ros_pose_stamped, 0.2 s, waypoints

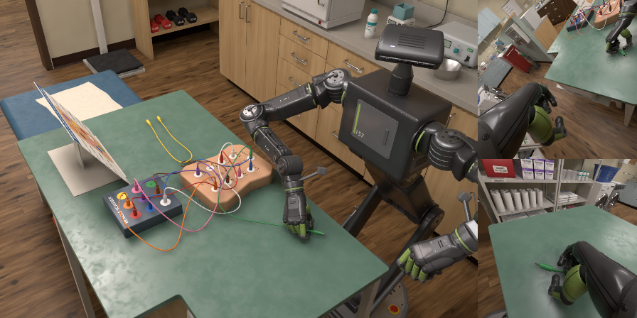R 380 60 896, -28 37 -88, 80 59 -1, 10, tips 18 29 106, 18 64 107, 6 43 74, -10 40 66, -21 39 60. L 406 430 1107, 0 0 -100, -82 58 0, 12, tips 18 -28 106, 17 -66 108, 6 -44 74, -10 -41 66, -21 -39 60. Base. Camera 1148 742 1989, -45 -64 -62, -82 57 1
right_pose: {position: {x: 0.3800, y: 0.0600, z: 0.8963}, orientation: {x: -0.438, y: -0.866, z: -0.106, w: 0.216}}
right_gripper: {position: 0.0096}
right_thumb: {thumb_x: 0.0175, thumb_y: 0.0294, thumb_z: 0.1061}
right_index: {index_x: 0.0177, index_y: 0.0645, index_z: 0.1074}
right_middle: {middle_x: 0.0061, middle_y: 0.0434, middle_z: 0.0740}
right_ring: {ring_x: -0.0098, ring_y: 0.0402, ring_z: 0.0659}
right_little: {little_x: -0.0210, little_y: 0.0392, little_z: 0.0598}
left_pose: {position: {x: 0.4059, y: 0.4302, z: 1.1074}, orientation: {x: 0.459, y: -0.888, z: 0.001, w: 0.000}}
left_gripper: {position: 0.0120}
left_thumb: {thumb_x: 0.0178, thumb_y: -0.0278, thumb_z: 0.1063}
left_index: {index_x: 0.0173, index_y: -0.0660, index_z: 0.1080}
left_middle: {middle_x: 0.0061, middle_y: -0.0436, middle_z: 0.0742}
left_ring: {ring_x: -0.0096, ring_y: -0.0406, ring_z: 0.0656}
left_little: {little_x: -0.0214, little_y: -0.0387, little_z: 0.0598}
base: {forward: 0.0000, left: 0.0000, turn_left: 0.000}

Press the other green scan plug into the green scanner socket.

right_pose: {position: {x: 0.3795, y: 0.0599, z: 0.8936}, orientation: {x: -0.438, y: -0.866, z: -0.105, w: 0.216}}
right_gripper: {position: 0.0023}
right_thumb: {thumb_x: 0.0175, thumb_y: 0.0343, thumb_z: 0.1061}
right_index: {index_x: 0.0177, index_y: 0.0596, index_z: 0.1074}
right_middle: {middle_x: 0.0058, middle_y: 0.0438, middle_z: 0.0735}
right_ring: {ring_x: -0.0098, ring_y: 0.0399, ring_z: 0.0664}
right_little: {little_x: -0.0212, little_y: 0.0392, little_z: 0.0595}
left_pose: {position: {x: 0.4059, y: 0.4302, z: 1.1075}, orientation: {x: 0.459, y: -0.888, z: 0.000, w: 0.000}}
left_gripper: {position: 0.0121}
left_thumb: {thumb_x: 0.0174, thumb_y: -0.0279, thumb_z: 0.1070}
left_index: {index_x: 0.0178, index_y: -0.0665, index_z: 0.1081}
left_middle: {middle_x: 0.0060, middle_y: -0.0440, middle_z: 0.0743}
left_ring: {ring_x: -0.0096, ring_y: -0.0407, ring_z: 0.0652}
left_little: {little_x: -0.0212, little_y: -0.0386, little_z: 0.0598}
